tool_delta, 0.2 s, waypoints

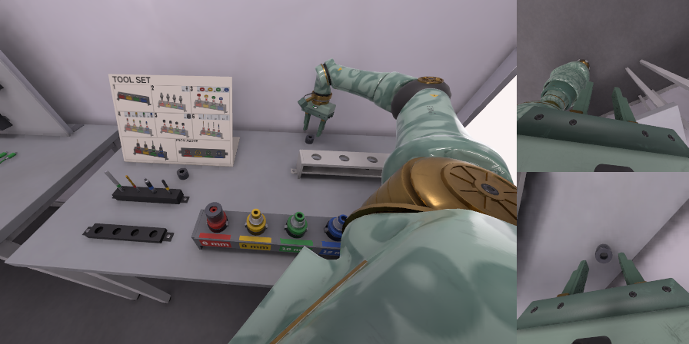R 224 390 622, 0 100 0, -68 0 73, 55. L -433 258 -217, 0 100 0, -68 0 74, 35. Base. Head -46 46. Camera 1310, 0 72 70, 100 0 0

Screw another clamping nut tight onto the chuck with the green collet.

R501501499
